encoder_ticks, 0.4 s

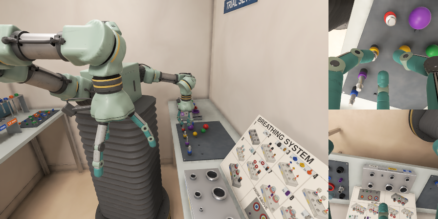R joints 5 121 3 110 -91 105 76, 330 -464 336, 0 0 -100, 0 100 0, 142, tips 0 -82 147, 71 41 147, -71 41 147. L joints 70 40 -76 130 -145 125 118, 373 156 96, 0 0 -100, 26 97 0, 32, tips 0 24 147, 21 -12 147, -21 -12 146. Torso joints 365. Base. Camera 558 -761 583, -31 87 -39, 95 31 -5
2101,3427,2083,3302,1013,3238,2912,142,0,-82,147,71,41,147,-71,41,147,2850,2503,1184,3522,398,3472,3388,32,0,24,147,21,-12,147,-21,-12,146,365,0,0,2048

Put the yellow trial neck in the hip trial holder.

2102,3427,2083,3304,1014,3239,2913,142,0,-82,147,71,41,147,-71,41,147,2853,2446,1176,3509,386,3486,3420,32,0,25,146,21,-12,147,-21,-12,147,365,0,0,2048
